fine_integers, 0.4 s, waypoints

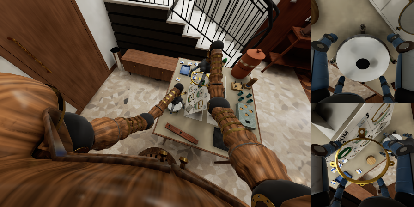R 863 -176 329, 0 0 -100, 0 100 0, 162, tips 0 -92 179, 91 0 179, 0 90 179, -90 0 179. L 692 -10 47, 0 0 -100, -4 -100 0, 191, tips 0 105 179, 105 0 179, 0 -105 179, -105 0 179. Base. Camera 104 18 1018, 48 15 -86, 29 -96 0
86326,-17598,32895,44,31392,58,16197,0,-9168,17929,9129,-42,17912,14,8990,17929,-9026,-26,17884,69176,-951,4655,-31390,643,-45,19064,0,10508,17907,10523,-3,17877,0,-10516,17903,-10504,11,17885,0,0,0

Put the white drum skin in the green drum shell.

86329,-17592,32927,45,31391,60,14751,100,-7877,18028,7027,-30,18013,192,7189,18029,-7220,-126,17985,68927,-184,8993,-31389,643,-40,19016,0,10470,17911,10513,-16,17886,0,-10505,17912,-10444,11,17882,-6,15,-1
